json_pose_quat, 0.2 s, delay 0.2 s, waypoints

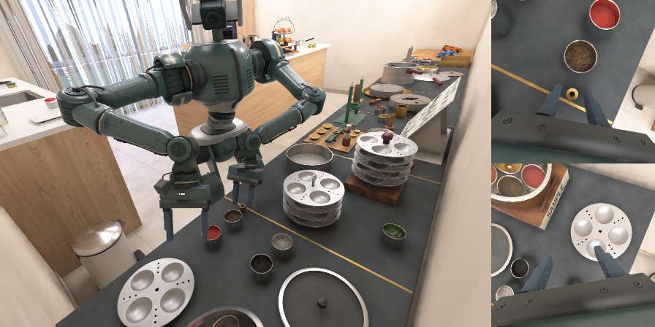R 499 -406 908, 36 -30 -88, -63 -78 0, 76. L 384 -176 810, 21 -37 -91, -87 -49 0, 42. Base. Camera 925 -500 1350, -72 46 -52, 58 81 -7
{"right": {"position": [0.499, -0.406, 0.908], "rotation": [0.082, 0.915, -0.323, 0.228], "gripper": 0.076}, "left": {"position": [0.384, -0.176, 0.810], "rotation": [0.107, 0.842, -0.493, 0.188], "gripper": 0.042}, "base": [0.000, 0.000, 0.000]}

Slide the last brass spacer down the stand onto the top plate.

{"right": {"rotation": [0.081, 0.916, -0.319, 0.228]}, "left": {"position": [0.385, -0.177, 0.788], "rotation": [0.109, 0.846, -0.487, 0.188]}}
